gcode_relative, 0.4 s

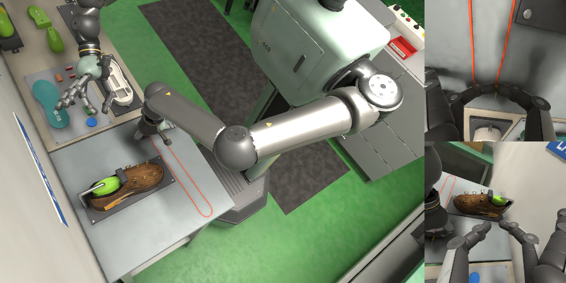R 593 -178 1031, 25 85 -47, 88 0 48, 13, tips 0 -16 145, 23 103 129, 0 14 147, -23 103 129. L 454 -143 821, 1 -17 -99, 99 11 -1, 0, tips 0 11 129, 23 -102 130, 0 -7 130, -23 -94 136. Base. Camera 713 324 1779, -41 -30 -86, -82 54 20

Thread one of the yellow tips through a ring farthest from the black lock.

T1 G91 G1 X0.0 Y0.0 Z0.0 A0.0 B0.0 C0.0 S13.3
T2 G91 G1 X0.0 Y1.8 Z10.4 A0.0 B0.0 C0.0 S0.0
T2 M100 (index) 0.0 1.8 0.7
T2 M100 (ring) 0.0 4.7 2.9
